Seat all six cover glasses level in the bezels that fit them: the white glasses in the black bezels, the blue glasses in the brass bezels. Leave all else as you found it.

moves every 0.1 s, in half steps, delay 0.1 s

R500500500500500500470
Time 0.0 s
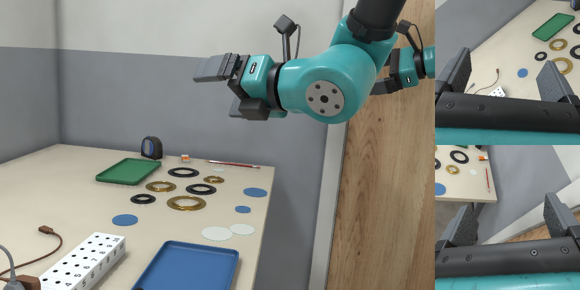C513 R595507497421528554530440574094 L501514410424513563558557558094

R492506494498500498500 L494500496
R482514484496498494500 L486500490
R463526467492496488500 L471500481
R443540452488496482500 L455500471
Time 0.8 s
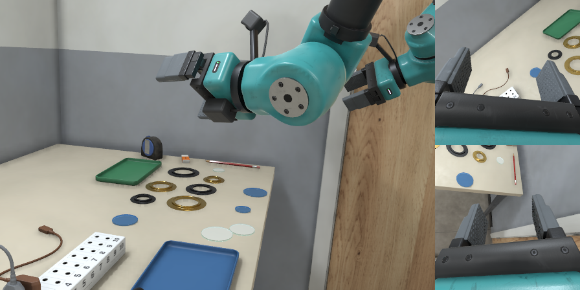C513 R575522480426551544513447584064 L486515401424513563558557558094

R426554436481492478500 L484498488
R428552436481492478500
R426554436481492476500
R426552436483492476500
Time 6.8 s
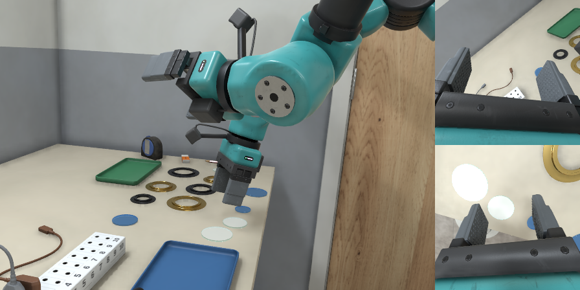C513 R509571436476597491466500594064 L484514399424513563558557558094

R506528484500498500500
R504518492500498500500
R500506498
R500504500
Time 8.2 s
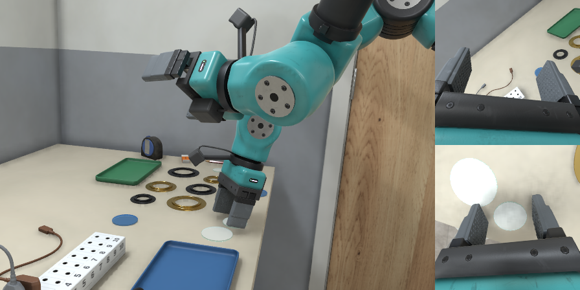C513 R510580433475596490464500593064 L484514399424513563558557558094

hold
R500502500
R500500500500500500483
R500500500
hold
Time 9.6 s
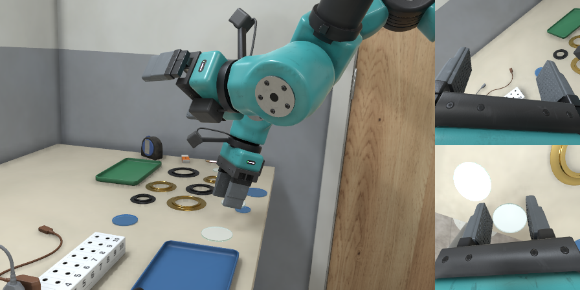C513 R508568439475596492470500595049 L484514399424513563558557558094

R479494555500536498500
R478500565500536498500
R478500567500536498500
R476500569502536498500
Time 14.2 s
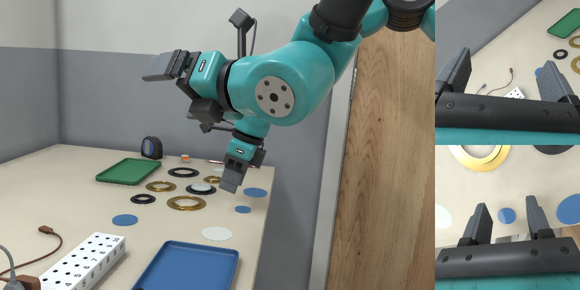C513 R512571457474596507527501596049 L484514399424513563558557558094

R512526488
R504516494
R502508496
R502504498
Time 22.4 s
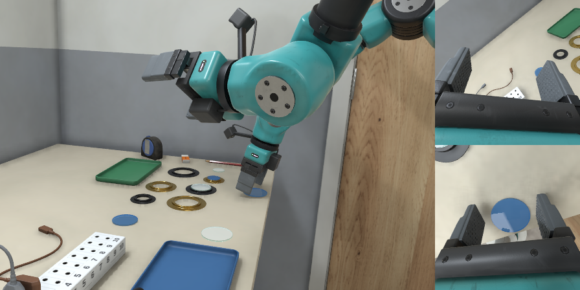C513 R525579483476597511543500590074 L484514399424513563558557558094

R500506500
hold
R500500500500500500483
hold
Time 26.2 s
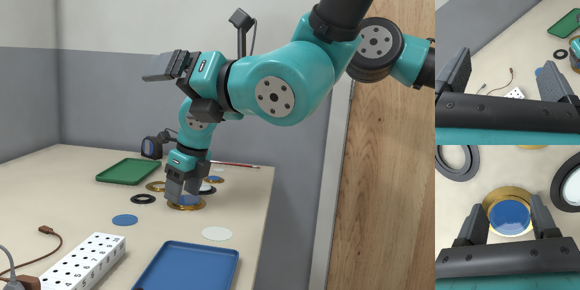C513 R484579461482598511556501583059 L484514399424513563558557558094

hold
R498498502502500502512
hold
hold
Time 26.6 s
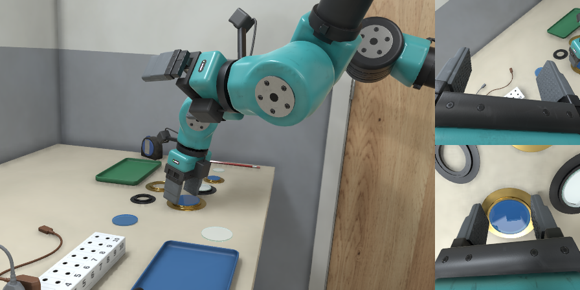C513 R484579461481597513556500583070 L484514399424513563558557558094

hold
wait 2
R500484496
R502466492500498502503
R509450478502492504500
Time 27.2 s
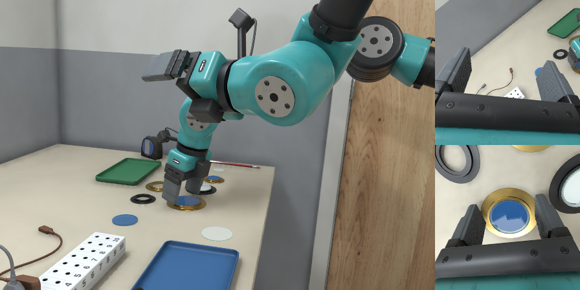C513 R484576461481597513556500583072 L484514399424513563558557558094

R517446462504486506500
R523460445506478510500
R526482437506472514500
R528494429508470518500
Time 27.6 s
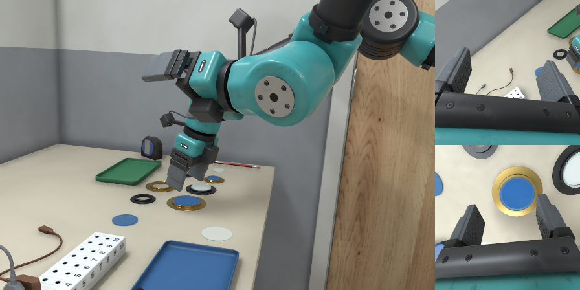C513 R488567451473595514545500589074 L484514399424513563558557558094

R532496425506468518500
R532498421504468518500
R530500427504470518500
R526506433502472516500
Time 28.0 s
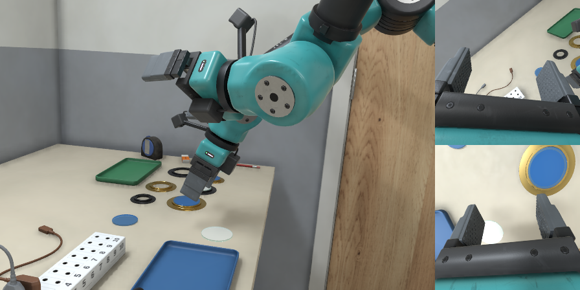C513 R495567435457590510522500597074 L484514399424513563558557558094

R521516447500478512500
R519530457500484508500
R515538468500492504500
R509530480500498502500
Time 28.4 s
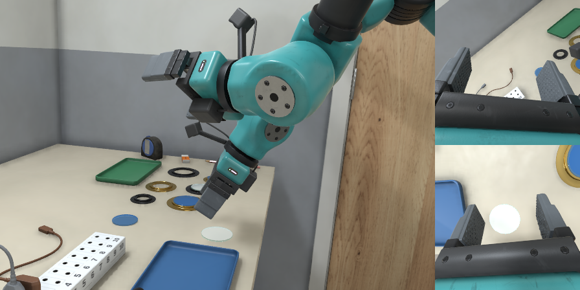C513 R499571424448586504508500600074 L484514399424513563558557558094

R504518488
R502510496
R502506500500498500500
hold
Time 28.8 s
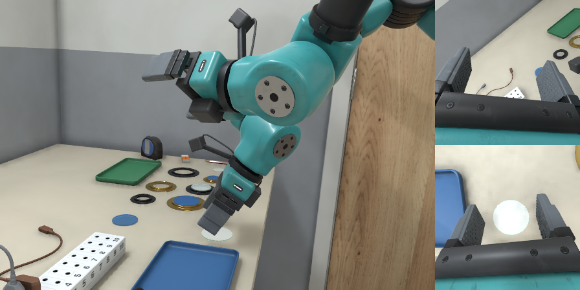C513 R500575421448585504507500600074 L484514399424513563558557558094

hold
hold
R500508498
R502516498500500498500
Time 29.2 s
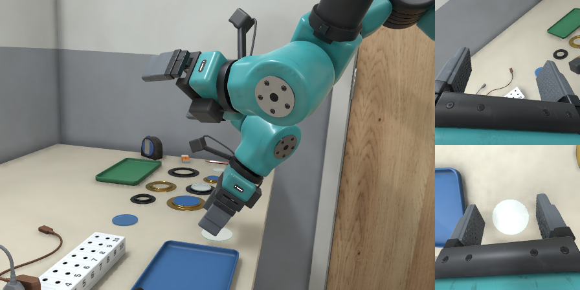C513 R500576421448585503506500600074 L484514399424513563558557558094

R502520498
R500516500
R500512500
hold
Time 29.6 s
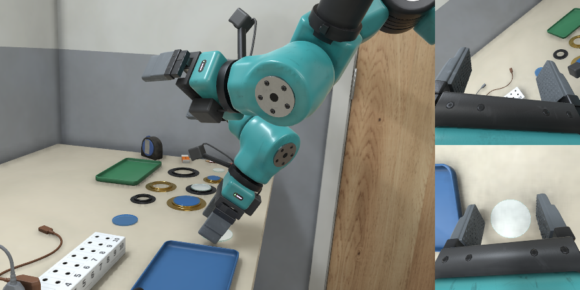C513 R500579421449586503506500600074 L484514399424513563558557558094

R500502500
R500500500500500500483
hold
hold
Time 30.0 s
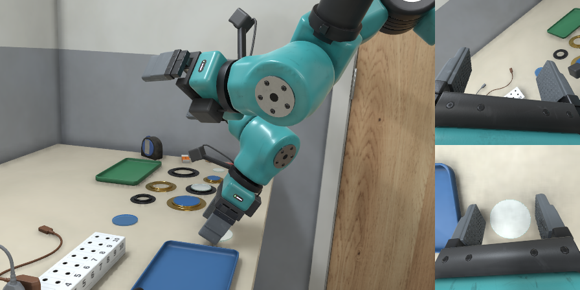C513 R500579421449586503506500600063 L484514399424513563558557558094

hold
hold
hold
R498484502500502500497
R498466508
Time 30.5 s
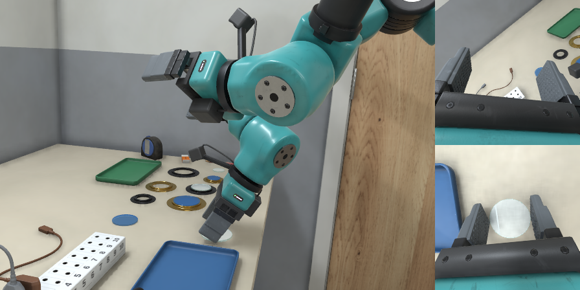C513 R500579421449586503507500600059 L484514399424513563558557558094

R496438518500502500500
R493422532500504500500
R486436558500510500500
R480464587500516498500
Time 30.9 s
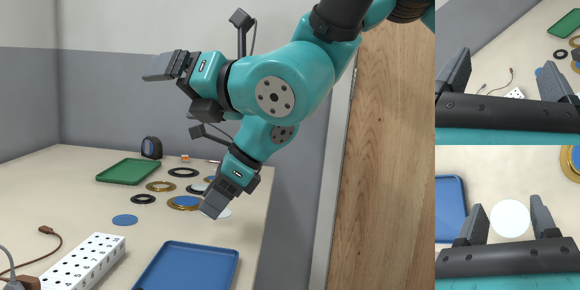C513 R499565427449586505510500600059 L484514399424513563558557558094

R477486601500518498500
R477496603500518500500
R477500607500518500500
R477500605500518500500
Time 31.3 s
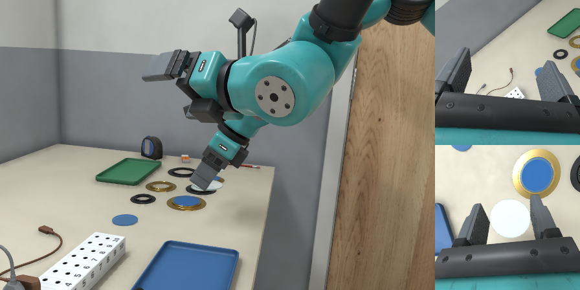C513 R494563449451586512523500597059 L484514399424513563558557558094

R477502605500520500500
R475502607500520500500
R475500605500518500500
R477500605500518500500
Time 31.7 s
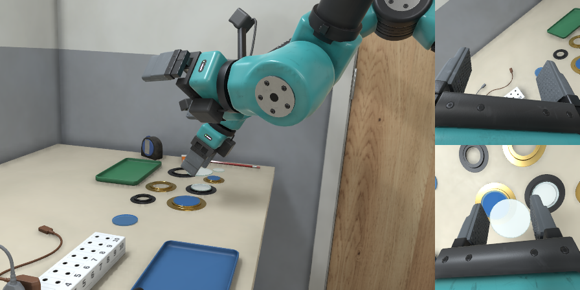C513 R489562472453587518537500593059 L484514399424513563558557558094

R479500605500518500500
R477500607500520500500
R477502605502518500500
R477502601502518500500
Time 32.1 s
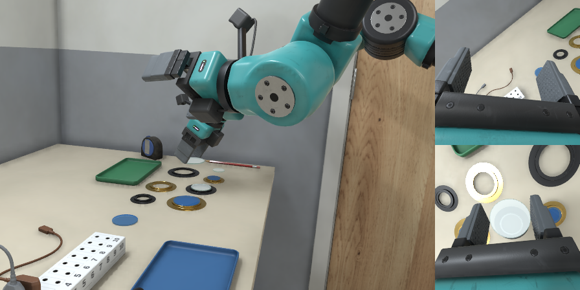C513 R484563495457587524549501587059 L484514399424513563558557558094

R480506587500518500500
R486514566500516500500
R489528550502510500500
R491538536502504500500
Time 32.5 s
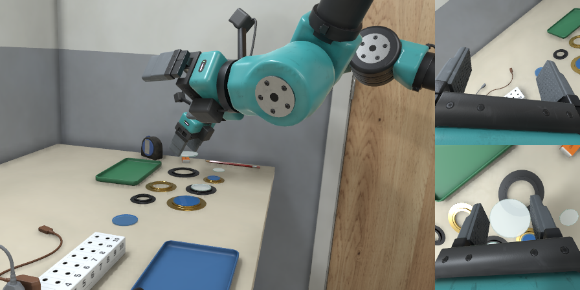C513 R480565513460587529559500580059 L484514399424513563558557558094

R493544526500504500500
R496544518
R498532508
R498516504
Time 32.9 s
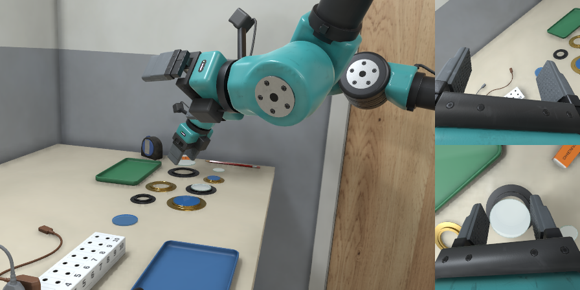C513 R479574518461587530561500579059 L484514399424513563558557558094

R498508502502502500500
R500506502
hold
hold
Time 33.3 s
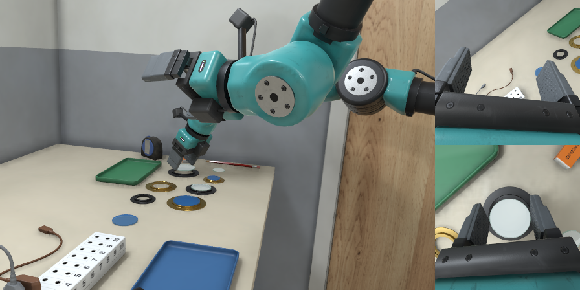C513 R479576518461587531562500579059 L484514399424513563558557558094

hold
R498504500496500498500
R498508498494500496500
R498510498496500496500
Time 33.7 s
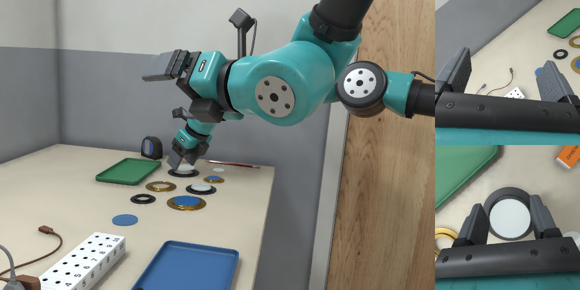C513 R479576518463588529562501579059 L484514399424513563558557558094

R500508498
R500506500
R498502502500500502500
R496500502502500502500
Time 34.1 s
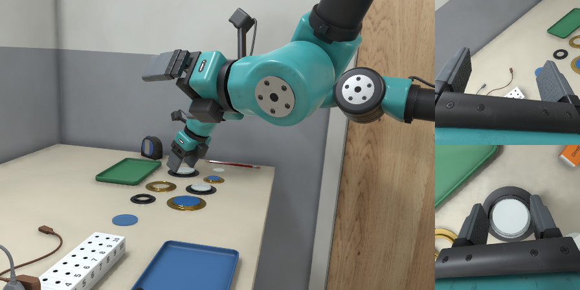C513 R478578518463589528562501579059 L484514399424513563558557558094

R498500502502500502512
hold
hold
hold
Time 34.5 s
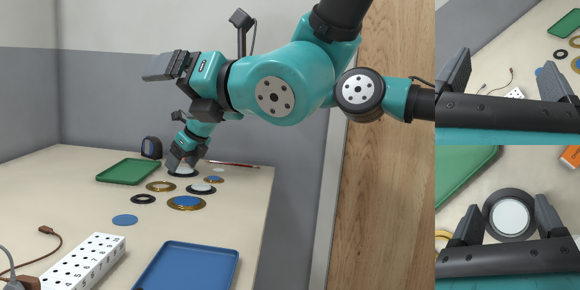C513 R478578518462588529562501579071 L484514399424513563558557558094

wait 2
R500486502
R504470502500500502478
R520452507502498502500
R540446515504496504500
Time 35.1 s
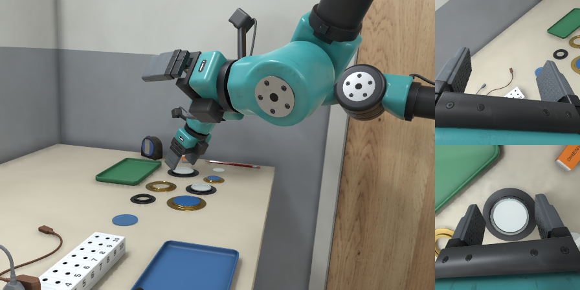C513 R479573519461588529562501579066 L484514399424513563558557558094

R561460524504494508500
R575486528504492510500
R575508526504492508500
R567522522504492506500
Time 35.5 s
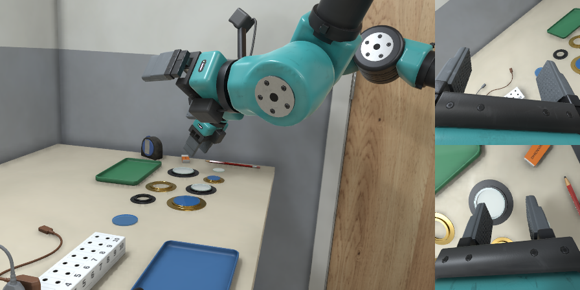C513 R493567524455584531558501582049 L484514399424513563558557558094

R548530517504496504500
R532532511502498502500
R516524504
R508516504
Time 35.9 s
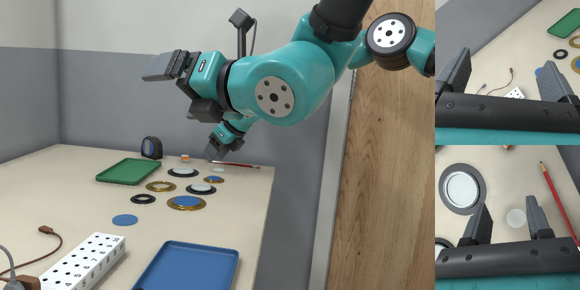C513 R502573527452582531555501584049 L484514399424513563558557558094

R502508502
R502504502
hold
hold
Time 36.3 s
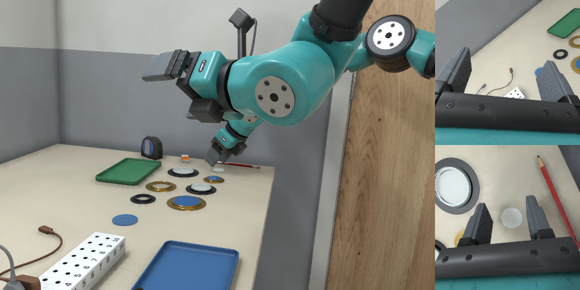C513 R503575527452582531555501583049 L484514399424513563558557558094

hold
R500508500
R502518500
R502520500
R500516500
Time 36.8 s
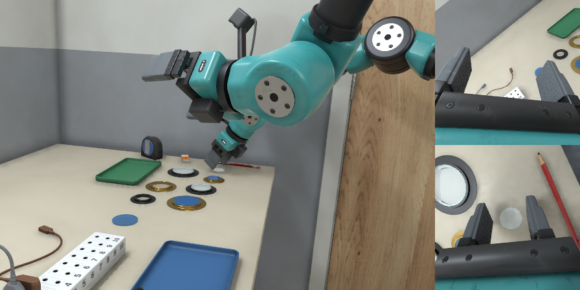C513 R503578528452582531555501583049 L484514399424513563558557558094

R500510500
R500506500
hold
hold
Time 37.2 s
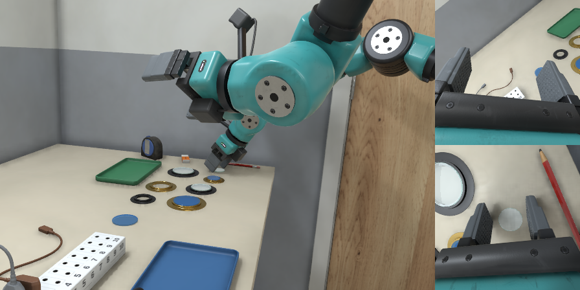C513 R503579527452582531555501583049 L484514399424513563558557558094

hold
R500500500500500500483
hold
hold
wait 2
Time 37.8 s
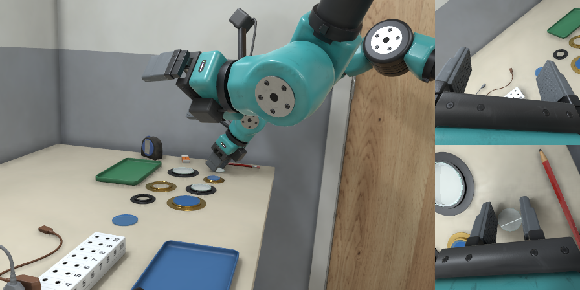C513 R503579527452582531555501583034 L484514399424513563558557558094

hold
R500500500500500500497
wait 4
R498484498
R496464494
R488438482
R479428469500498500500
